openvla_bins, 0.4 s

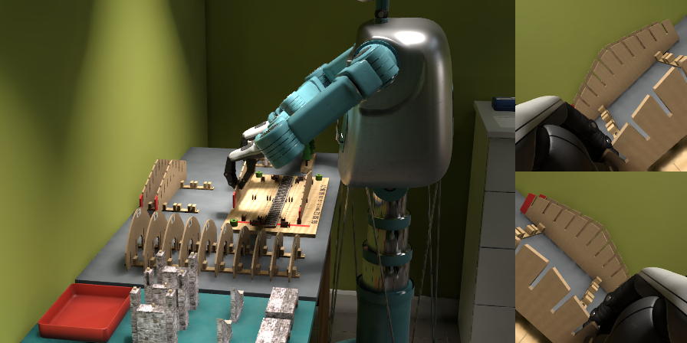R -20 -31 2434, -14 93 33, -98 -19 11, 0, tips 15 39 124, 24 53 126, 6 53 125. L -55 36 2245, -14 93 33, 98 19 -12, 0, tips 15 -39 124, 24 -53 125, 7 -53 125. Base. Camera 817, 0 -95 -31

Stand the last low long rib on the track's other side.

148 132 126 128 128 126 0 128 128 128 128 128 128 128 128 128 147 132 126 128 128 126 1 128 128 128 128 128 128 128 128 128 128 128 128
